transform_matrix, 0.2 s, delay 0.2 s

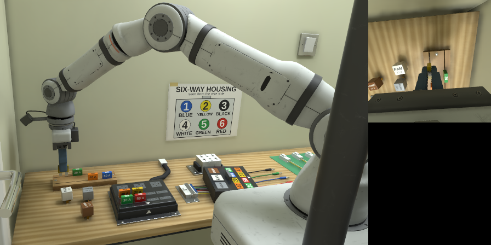R 543 494 70, -1 -1 -100, 100 1 -1, 8. Base. Camera -356 488 488, 89 -36 -30, -35 -93 7
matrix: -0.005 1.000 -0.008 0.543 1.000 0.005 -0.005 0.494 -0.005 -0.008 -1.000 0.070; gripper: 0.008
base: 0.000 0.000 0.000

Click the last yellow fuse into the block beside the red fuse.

matrix: -0.005 1.000 -0.009 0.499 1.000 0.005 -0.007 0.441 -0.007 -0.009 -1.000 0.123; gripper: 0.000
